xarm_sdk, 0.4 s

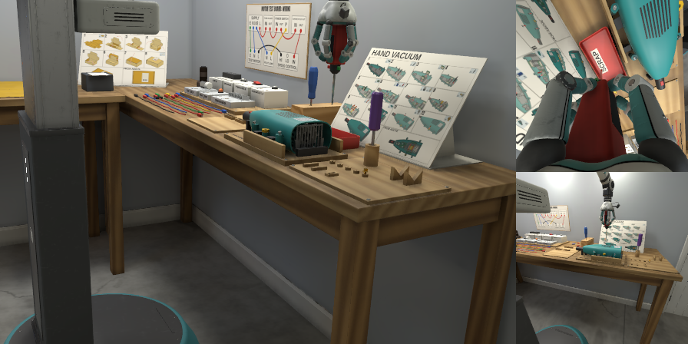R 627 -224 1092, 1 0 -100, -16 99 0, 39, tips 0 -27 146, 23 -6 145, 16 24 145, -15 22 145, -27 -8 146. Base. Camera -278 -1450 1179, 47 84 -27, 88 -47 4
arm.set_servo_cartesian([626.5, -223.6, 1092.4, -179.9, 0.3, -170.6])
arm.set_gripper_position(208)
arm.move_thumb(0.0, -26.7, 145.5)
arm.move_index(23.5, -6.3, 145.4)
arm.move_middle(16.4, 23.5, 145.3)
arm.move_ring(-15.3, 21.9, 145.1)
arm.move_little(-27.2, -8.1, 146.0)
base.move(0.0, 0.0, 0.0)

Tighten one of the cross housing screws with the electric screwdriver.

arm.set_servo_cartesian([573.2, -296.7, 1086.9, -179.7, 0.1, -170.6])
arm.set_gripper_position(128)
arm.move_thumb(0.0, 13.8, 113.0)
arm.move_index(-25.5, 5.3, 95.4)
arm.move_middle(-13.6, -19.5, 98.3)
arm.move_ring(12.0, -20.9, 97.1)
arm.move_little(24.8, 7.9, 91.0)
base.move(-0.1, -0.2, 0.0)
